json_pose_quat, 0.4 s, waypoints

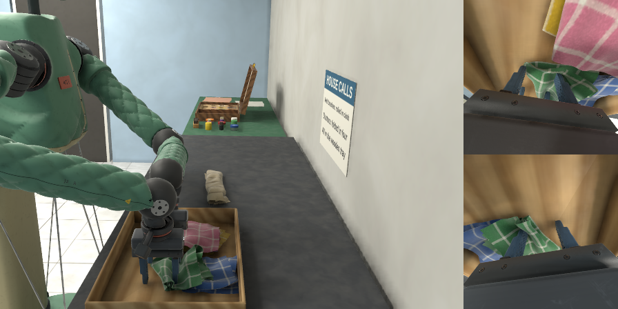R 562 -621 874, 0 10 -99, -100 -3 0, 57. L 558 -539 875, 1 -37 -93, 100 3 0, 58. Base. Camera 720 -1458 1431, 0 96 -29, 100 1 2
{"right": {"position": [0.562, -0.621, 0.874], "rotation": [0.036, -0.717, 0.695, 0.037], "gripper": 0.057}, "left": {"position": [0.558, -0.539, 0.875], "rotation": [0.134, 0.684, 0.705, -0.134], "gripper": 0.058}, "base": [0.000, 0.000, 0.000]}

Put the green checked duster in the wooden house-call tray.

{"right": {"position": [0.556, -0.621, 0.870], "rotation": [0.033, -0.716, 0.696, 0.041], "gripper": 0.064}, "left": {"position": [0.552, -0.539, 0.871], "rotation": [0.127, 0.682, 0.706, -0.139], "gripper": 0.064}}
